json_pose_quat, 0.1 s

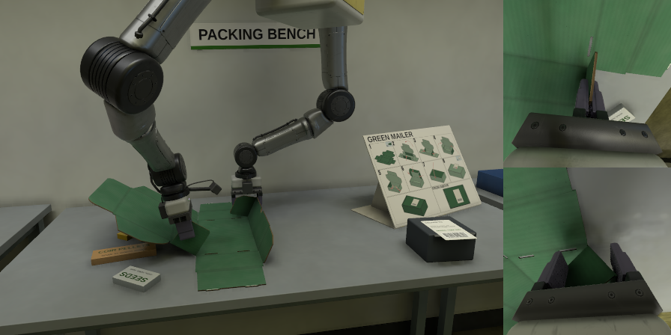R 254 -97 842, 0 0 -100, -83 -56 0, 70. L 268 206 868, -15 -10 -98, -56 83 0, 2. Base. Camera -283 891 1245, 45 -86 -24, -89 -46 -3
{"right": {"position": [0.254, -0.097, 0.842], "rotation": [0.001, 0.883, -0.469, -0.002], "gripper": 0.070}, "left": {"position": [0.268, 0.206, 0.868], "rotation": [0.088, 0.294, -0.951, 0.026], "gripper": 0.002}, "base": [0.000, 0.000, 0.000]}

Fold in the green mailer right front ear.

{"right": {"position": [0.270, -0.093, 0.842], "rotation": [0.000, 0.883, -0.469, -0.002]}, "left": {"position": [0.267, 0.206, 0.866], "rotation": [0.083, 0.292, -0.953, 0.024], "gripper": 0.000}}
